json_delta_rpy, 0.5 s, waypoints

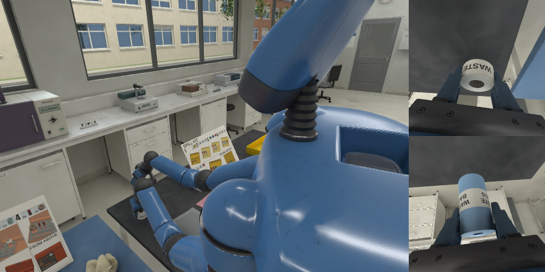R 844 -264 116, 61 -5 -79, 7 100 0, 51. L 683 -112 74, 39 -19 -90, 45 90 0, 50. Base. Camera -12 501 832, 44 -81 -39, -88 -47 -3

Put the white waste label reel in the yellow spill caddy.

{"right": {"position": {"x": 0.0, "y": 0.3, "z": 117.7}, "rotation": {"roll": 0.0, "pitch": -0.1, "yaw": 0.0}, "grip": 0.47}, "left": {"position": {"x": -0.2, "y": 0.4, "z": 117.4}, "grip": 0.47}, "base": {"forward": 0.0, "left": 0.1, "turn_left": 0.0}}
